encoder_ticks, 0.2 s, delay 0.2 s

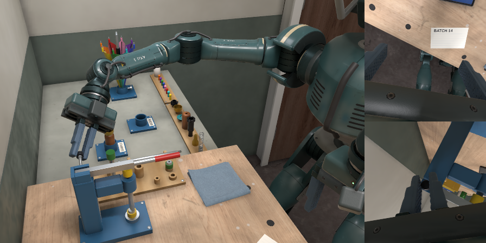R joints 91 41 -88 57 -48 46 -95, 710 -223 983, 58 66 -48, -76 21 -61, 13. L joints 126 46 -107 98 -64 97 -130, 443 224 1030, 0 0 -100, 0 -100 0, 110. Torso joints 287. Base. Camera 824 343 1440, -46 -68 -57, -83 55 1
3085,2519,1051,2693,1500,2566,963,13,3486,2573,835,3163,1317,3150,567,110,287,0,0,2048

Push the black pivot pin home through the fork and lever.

3084,2489,1045,2685,1488,2546,981,7,3485,2574,834,3162,1317,3150,564,110,287,0,0,2047
